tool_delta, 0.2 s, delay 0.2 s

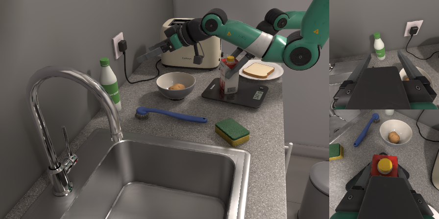R 195 478 979, -70 70 -14, -19 0 98, 54. L -77 355 890, -82 47 33, 37 0 93, 80. Base. Camera 577, -3 54 84, 100 6 0

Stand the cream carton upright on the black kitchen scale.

R500500500500500500515 L500500500 B500500500
